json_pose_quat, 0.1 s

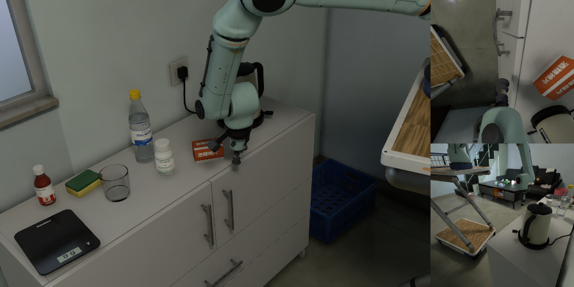R 767 17 705, 12 -5 -99, 99 -2 12, 40. Camera 254 963 1430, 44 -73 -52, -87 -49 -6
{"arm": {"position": [0.767, 0.017, 0.705], "rotation": [0.060, 0.715, 0.696, 0.024], "gripper": 0.040}}

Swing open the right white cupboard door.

{"arm": {"position": [0.778, 0.032, 0.679], "rotation": [0.076, 0.770, 0.632, 0.050]}}
